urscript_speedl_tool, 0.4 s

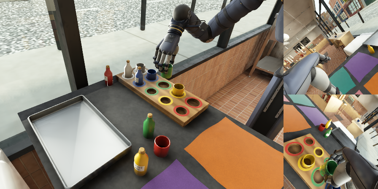R 126 354 662, 0 100 -1, -53 -1 -85, 41, tips 15 19 124, 21 75 125, 4 76 125, -13 69 122, -28 72 109. L 426 157 180, -37 91 -20, 79 42 44, 96, tips 15 12 123, 21 -106 124, 4 -106 125, -13 -107 122, -28 -104 102. Base. Camera 479, 3 60 80, 100 -4 0

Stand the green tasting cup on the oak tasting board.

speedl(in_tool([-0.022, -0.026, 0.072, 0.01, -0.01, 0.14]), a=5) # right
rq_move(183) # right
set_thumb([0.000, 0.000, 0.000]) # right
set_index([0.000, 0.000, 0.000]) # right
set_middle([0.000, 0.000, 0.000]) # right
set_ring([0.000, 0.000, 0.000]) # right
set_little([0.000, 0.000, 0.000]) # right
speedl(in_tool([0.000, 0.000, 0.000, 0.00, 0.00, 0.00]), a=5) # left
rq_move(0) # left
set_thumb([0.000, 0.000, 0.000]) # left
set_index([0.000, 0.000, 0.000]) # left
set_middle([0.000, 0.000, 0.000]) # left
set_ring([0.000, 0.000, 0.000]) # left
set_little([0.000, 0.000, 0.000]) # left
set_base([0.000, 0.000, 0.000])
